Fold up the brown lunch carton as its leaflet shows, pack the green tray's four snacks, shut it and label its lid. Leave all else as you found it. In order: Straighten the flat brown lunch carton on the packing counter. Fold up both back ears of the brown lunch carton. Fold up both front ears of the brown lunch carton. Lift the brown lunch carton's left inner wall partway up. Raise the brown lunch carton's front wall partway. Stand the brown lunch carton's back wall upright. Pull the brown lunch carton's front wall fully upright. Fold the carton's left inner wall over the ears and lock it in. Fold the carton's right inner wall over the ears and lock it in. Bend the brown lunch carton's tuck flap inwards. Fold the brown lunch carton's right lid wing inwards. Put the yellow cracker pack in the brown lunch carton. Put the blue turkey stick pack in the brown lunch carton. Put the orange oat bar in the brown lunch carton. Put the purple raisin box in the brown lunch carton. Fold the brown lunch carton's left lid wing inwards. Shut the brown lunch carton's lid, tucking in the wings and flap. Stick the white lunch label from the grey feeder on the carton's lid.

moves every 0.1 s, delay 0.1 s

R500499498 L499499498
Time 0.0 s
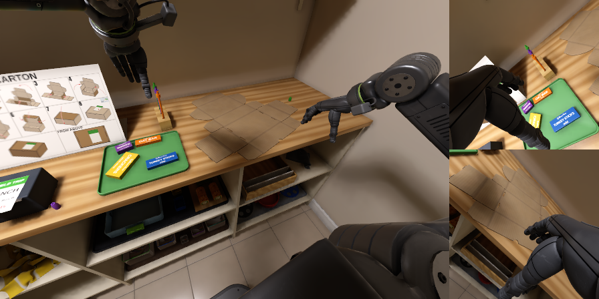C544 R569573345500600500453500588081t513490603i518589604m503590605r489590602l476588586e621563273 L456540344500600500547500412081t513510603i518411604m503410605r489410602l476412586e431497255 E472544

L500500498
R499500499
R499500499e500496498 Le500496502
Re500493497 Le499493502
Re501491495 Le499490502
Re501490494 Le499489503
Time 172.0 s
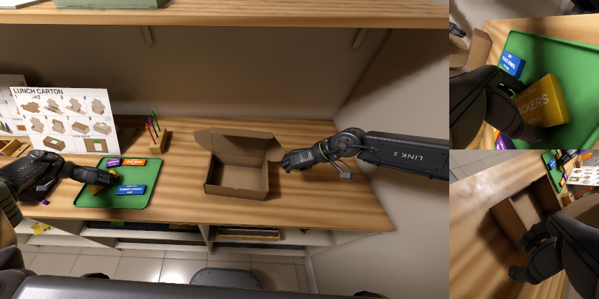C550 R565626331515595526401515502032t512517604i518562606m504562606r490562602l477564592e623548269 L376654334509594533403500525065t513499605i517421607m504420605r490417602l477418589e388578275 E503550

Lt500494500m500505500r500504500l500503501
Lt500495500m500505500r500504500l500504502
Lt500499500m501500500l500502501
Lt500495500i500502501m500501500
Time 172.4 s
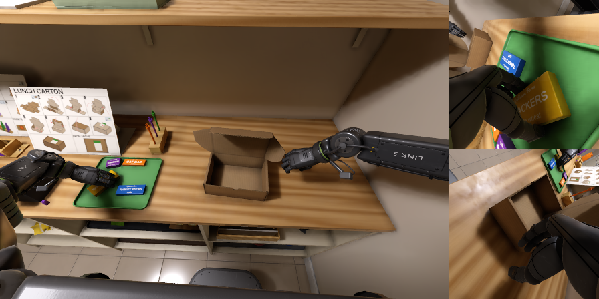C550 R565626331515595526401515502032t512517604i518562606m504562606r490562602l477564592e623548269 L376654334509594533403500525064t513495604i517413605m503424605r490421602l477422590e388578275 E503550

Lt500490500i500505502m500502500
L500498499t501488500i500506502r500501500
L501492499501499500500m500503500
L501484499501497500500t500491499i500504500m500507499r500502500l500502501
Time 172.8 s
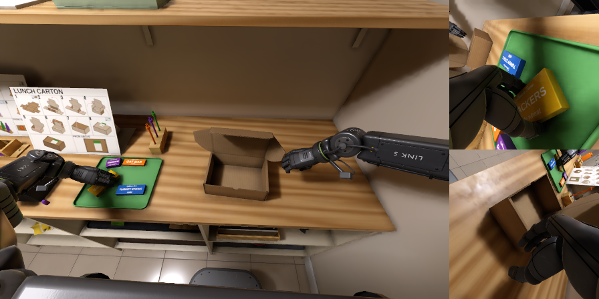C550 R565626331515595526401515502032t512517604i518562606m504562606r490562602l477564592e623548269 L376654334509594533403500525055t513489605i517419607m503423606r490422602l477422590e387577275 E503550

L502472499500490500500i500503500m500508499
L505463498500484500500t499493499i500503500m500509499r500502500l500503501
L521462499500483500500t499492499i500502500m500509499
L538467499500487499500r500502500l500502500
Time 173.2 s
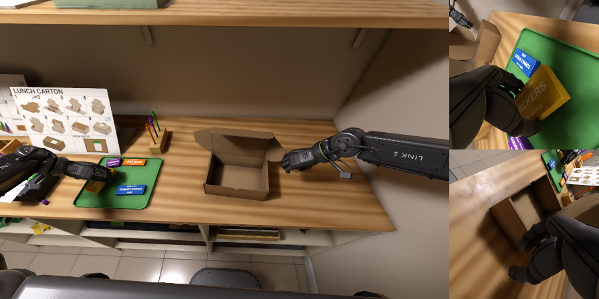C550 R565626331515595526401515502032t512517604i518562606m504562606r490562602l477564592e623548269 L378643334503594534400499510052t514488604i517423607m503424605r489423602l477425592e379568264 E503550

L555476501t498491499l500501500
L563483503i500501500
L567488504m501509500
L567489503501501499500
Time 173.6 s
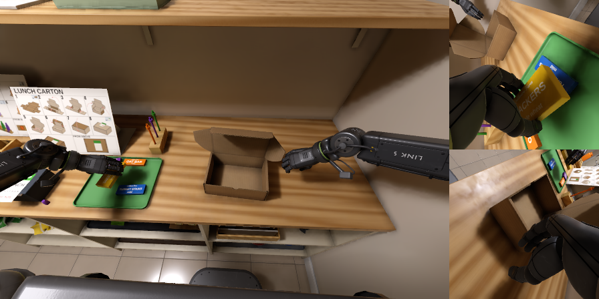C550 R565626331515595526401515502032t512517604i518562606m504562606r490562602l477564592e622548269 L398636335501594534400500504052t513488604i517424607m503424605r489424602l477426592e376562258 E503550

L568489502
L568489502
L568490503500502499500
L567490503
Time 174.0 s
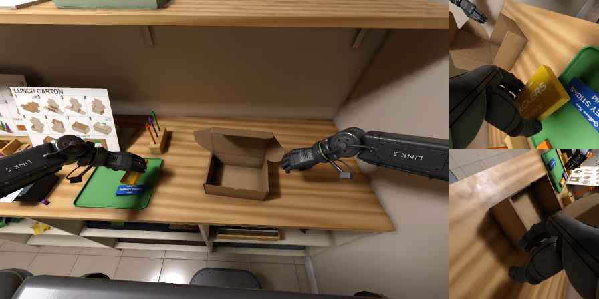C550 R565626331515595526401515502032t512517604i518562606m504562606r490562602l477564592e623548269 L421633336501594534400500505052t513488604i517424607m503424606r489424602l477426592e377563260 E503550

L567490503
L566490503e512506528
L566490502501501500500
L566491501
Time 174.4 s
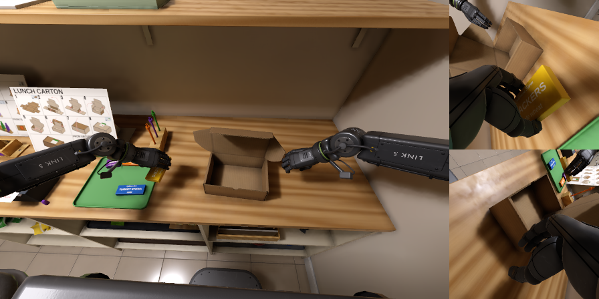C550 R565626331515595526401515502032t512517604i518562606m504562606r490562602l477564592e622548269 L445630338502594534400500506052t513488604i517424607m503424606r489424602l477426592e381565269 E503550

L567493500500500500500
L567494500500499499500
L567496499500498499500
L567498498500497499500
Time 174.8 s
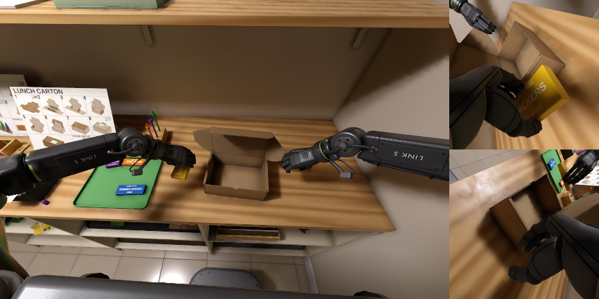C550 R565625331515595526401515502032t512517604i518562606m504562606r490562602l477564592e622548269 L468628338501594534400500506052t513488604i517424607m503424606r489424602l477426592e389568281 E503550

L567500497500496499500
L567501497500495499500e540514536
L567502496500494500500e545517534
L567502496501494500500e549524529
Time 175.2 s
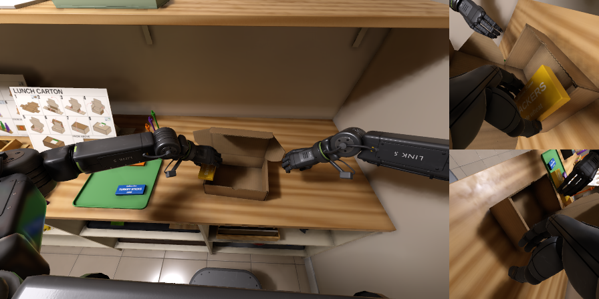C550 R565625331515595526401515502032t512517604i518562606m504562606r490562602l477564592e622548269 L492628338500594534400500500052t513488604i517424607m503424606r489424602l477426592e402574294 E503550

L566503496501494500500e554535521
L566503496501495499500e558544513
L566503496500495499500e564548505
L562503496500495499500e564546499
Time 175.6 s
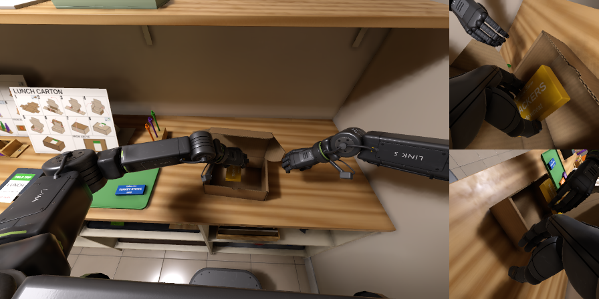C550 R565626331515595526401515502032t512517604i518562606m504562606r490562602l477564592e622548269 L516629337498594534400500494052t513488604i517424607m503424606r489424602l477426592e422587300 E503550

L542502496500496500500e547532496
L520501497
hold
hold
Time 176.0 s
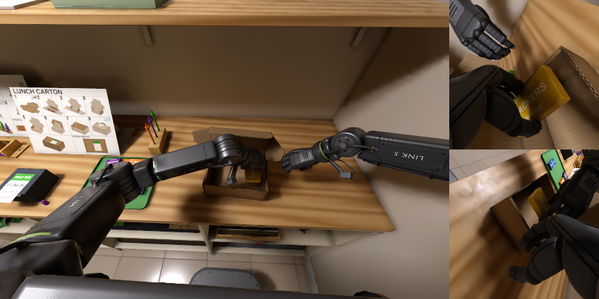C550 R564626331515595526401515502032t512517604i518562606m504562606r490562602l477564592e622548269 L527630336496594534400500490052t513488604i517424607m503424606r489424602l477426592e434595300 E503550

hold
hold
hold
L498500499
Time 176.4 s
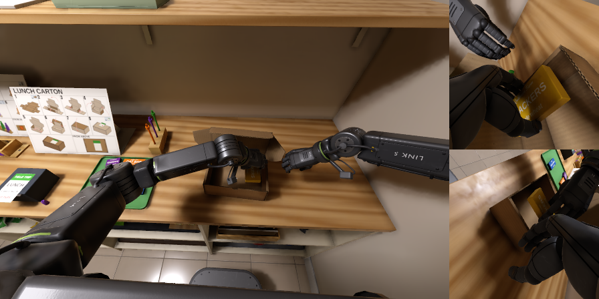C550 R565625331515595526401515502032t512517604i518562606m504562606r490562602l477564592e622548269 L527630336497594534400500490052t513488604i517424607m503424606r489424602l477426592e434595299 E503550

hold
hold
hold
hold
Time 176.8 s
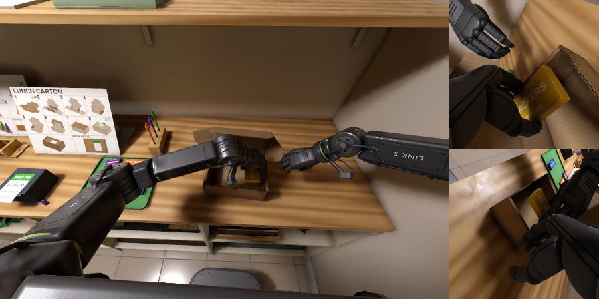C550 R565625331515595526401515502032t512517604i518562606m504562606r490562602l477564592e622548269 L526630336497594534400500490052t513488604i517424607m503424606r489424602l477426592e434595299 E503550

hold
L497515501500501500500e502512491
L495532504500503500500t498491499m501509499r500502500l500501500e502519486
L494544505500505500500e501519485
L494545505501505500500e501514489
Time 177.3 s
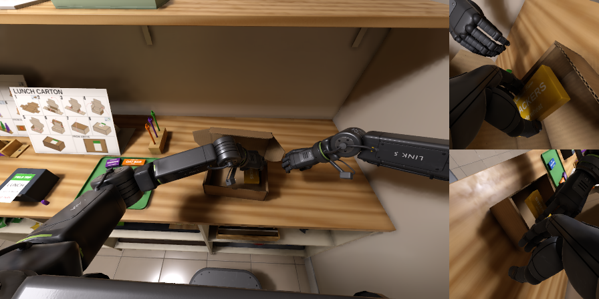C550 R565626331515595526401515502032t512517604i518562606m504562606r490562602l477564592e622548269 L525637337497594534400500492052t512488604i517424607m504424606r489425602l477426592e434600296 E503550

L495539503500504500500e502509493
L496532502500503500500
L498523501
L498516500
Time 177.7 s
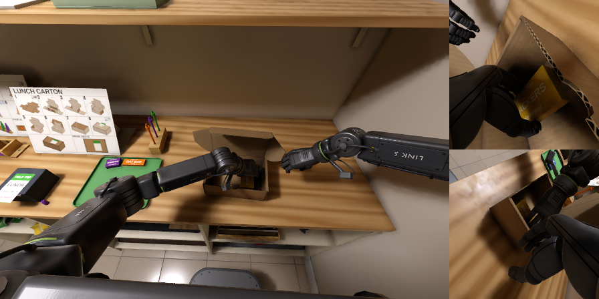C550 R565626331515595526401515502032t512517604i518562606m504562606r490562602l477564592e622548269 L524651339499594534400500497052t512488604i517424607m504424606r489426602l477427592e435603293 E503550

L499509499
L499504498
hold
hold
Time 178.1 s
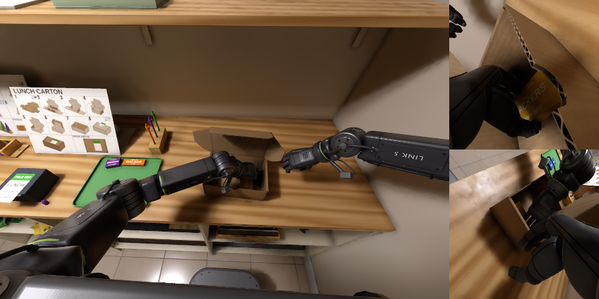C550 R565626331515595526401515502032t512517604i518562606m504562606r490562602l477564592e622548269 L524654339499594534400500498052t512488604i517424607m504424606r489426602l477427592e435604293 E503550

hold
Lt500495500m500505500
Lt501500500m500501500
Lt500501500i500499500m500499500r500499500l500499500
Lt500501500i500498500m500498500r500498500l500498500
Lt500502500i500497500m500498500r500497500l501500500
Lt500503500i500497500m500497500r500496500l500497499
Lt500513500i500493499m500492500r500490500l500491496
Lt500517499i500492498m500489499r500486500l499488495
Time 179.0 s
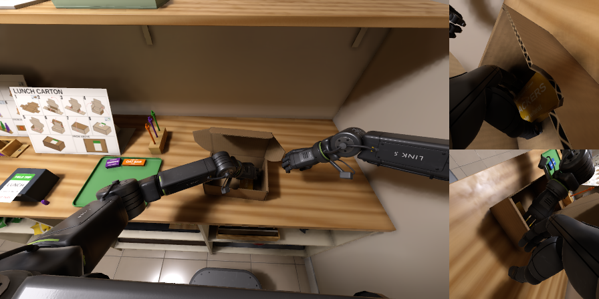C550 R565626331515595526401515502032t512517604i518562606m504562606r490562602l477564592e622548269 L524654339499594534400500498059t512492605i517421607m504420606r489422602l477424591e435604293 E503550

Lt501515499i500493498m500493499r500491500
Li500496499
Li500496499
hold
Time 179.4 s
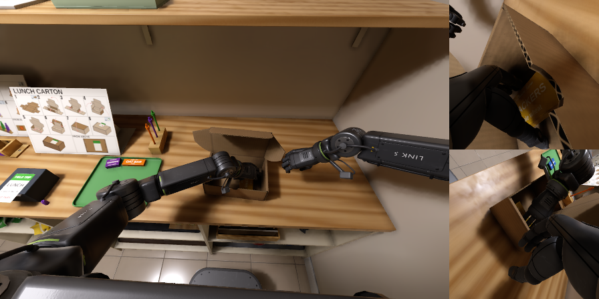C550 R565626331515595526401515502032t512517604i518562606m504562606r490562602l477564592e622548269 L524654339499594534400500498081t513509604i517414605m504412605r489412602l476414587e435604293 E503550

L499496499
L499491499
L499479498i500501500
L499464496
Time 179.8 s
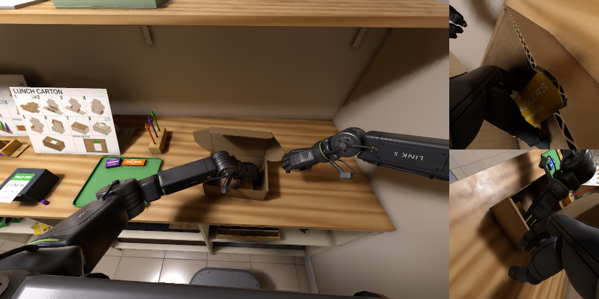C550 R565626331515595526401515502032t512517604i518562606m504562606r490562602l477564592e622548269 L524652339499594534400500498081t513509604i517412605m504412605r489412602l476414587e435603293 E503550

L497452494e491485511
L495446493500499500500e490482512
L484451494500496500500i501496499e484485507
L467462496500490500500e476498493
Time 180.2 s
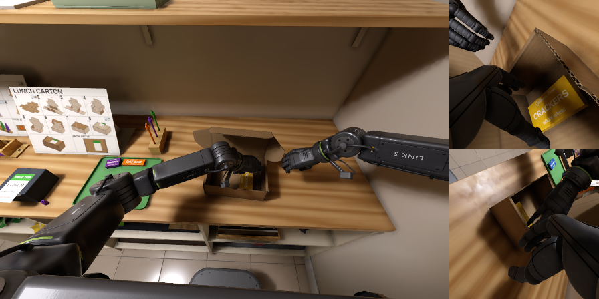C550 R565625331515595526401515502032t512517604i518562606m504562606r490562602l477564592e622548269 L523636337499594534400500497081t513509604i517417606m504412605r489412602l476414587e431598296 E503550

L450477499500485500500
L439488500500481500500
L434495501500479500500e459508469
L433498501500479500500e461508466
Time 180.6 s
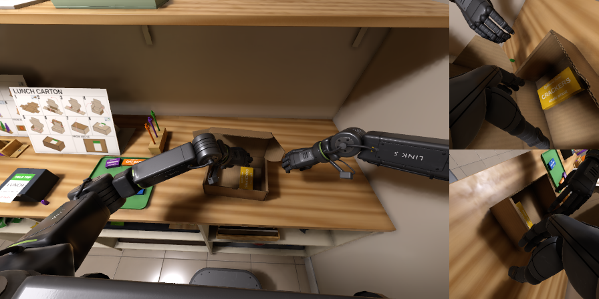C550 R565625331515595526401515502032t512517604i518562606m504562606r490562602l477564592e622548269 L506628337493594534402500479081t513509604i518412605m504412605r489412602l476414587e417600289 E503550

L433499502500478500500e465509463
L433499502500478501500e470511461
L433500500500478501500e477515457
L433501498500478501500e482516454
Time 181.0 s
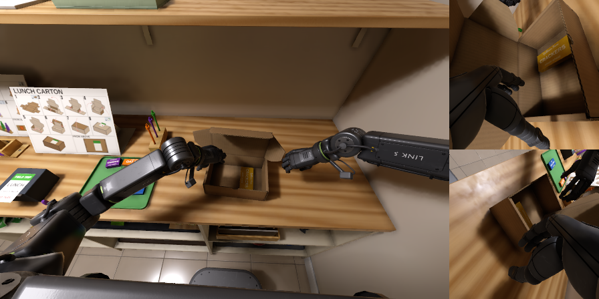C550 R565626331515595526401515502032t512517604i518562606m504562606r490562602l477564592e622548269 L483627338485594531411501454081t513509604i518412605m504412605r489412602l476414587e406604275 E503550

L433502496500478501500e486515453
L433503494500478501500e489514453
L433504492500478501500e492513453
L433505490500478501500e495512454
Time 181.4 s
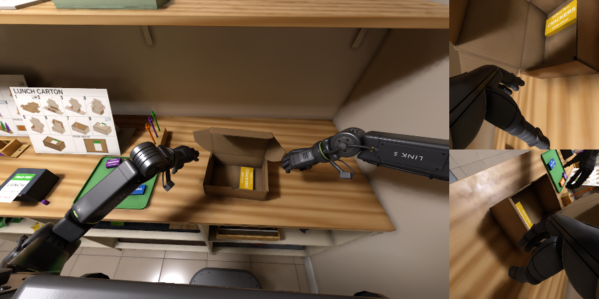C550 R565626331515595526401515502032t512517604i518562606m504562606r490562602l477564592e622548269 L460628337478594526426501433081t513509604i518412605m504412605r489412602l476414587e401608258 E503550

L434506487500477501500e498511454
L434508485500477501500e501510456
L435508485500477501500e504508459
L434508485499477501500e506507463
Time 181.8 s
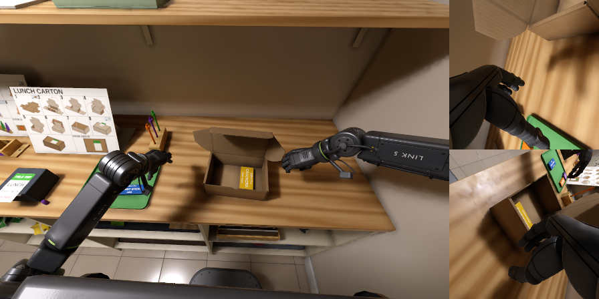C550 R565625331515595526401515502032t512517604i518562606m504562606r490562602l477564592e622548269 L437629333472594519446501416081t513509604i518412605m504412605r489412602l476414587e401611242 E503550

L434508485499477501500e507506467
L434508484500477501500e508505471
L446507487500481501500e507504479
L467504491
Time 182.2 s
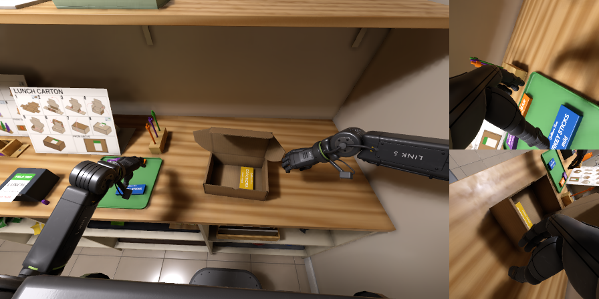C550 R565626331515595526401515502032t512517604i518562606m504562606r490562602l477564592e622548269 L414632327468594510471501404081t513509604i518412605m504412605r489412602l476414587e403613232 E503550

hold
hold
L500501499500499501500
hold
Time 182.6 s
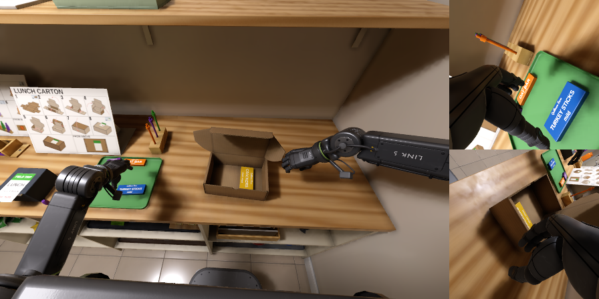C550 R565626332515595526401515502032t512517604i518562606m504562606r490562602l477564592e622548269 L409633326467594508477500403081t513509604i518412605m504412605r489412602l476414587e404613231 E503550

hold
hold
L499514499t500493501i500505501m500506501r501505500l500502501
L498529500m500506501l500507503e515510494
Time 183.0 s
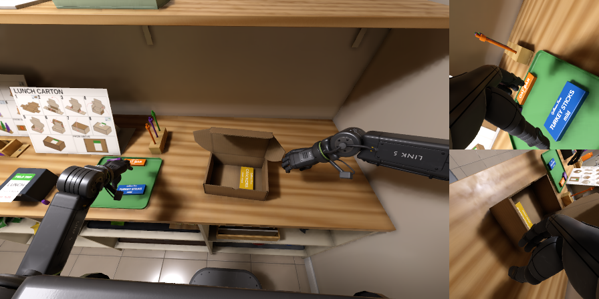C550 R565626331515595526401515502032t512517604i518562606m504562606r490562602l477564592e622548269 L409633326467594508478500402081t513509604i518412605m504412605r489412602l476414587e404614230 E503550

L497540500t500494500i500505500m500505500r500505500e528518493
L497540500500501500500t500496500i500504500m500504500r500505500e537522495
L498534499i500503500m500504500r500505500e537520498
L499526499t500494501m500501500e532516500
